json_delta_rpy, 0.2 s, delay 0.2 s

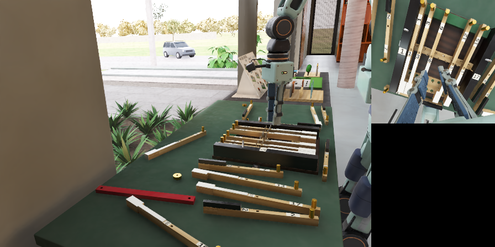R 357 224 116, 0 1 -100, 57 -82 0, 29. Base. Camera 234 1129 405, 42 -85 -32, -90 -43 -5

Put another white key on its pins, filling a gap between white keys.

{"arm": {"position": {"x": 9.6, "y": 31.3, "z": -0.8}, "rotation": {"roll": -0.2, "pitch": -0.4, "yaw": 18.5}}}
